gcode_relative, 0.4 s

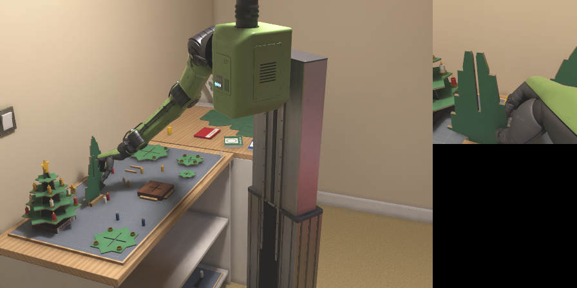R 315 -616 99, 48 19 -86, 52 -85 11, 6, tips 15 35 124, 23 56 125, 6 56 125, -10 40 66. Base. Camera 842 1081 949, -50 -78 -38, -84 54 -1

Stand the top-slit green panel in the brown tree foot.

G91 G1 X0.0 Y0.0 Z0.0 A0.0 B0.0 C0.0 S0.0
M100 (thumb) 1.1 9.4 -2.7
M100 (index) -0.6 -5.5 -1.4
M100 (middle) 0.1 -4.1 -1.3
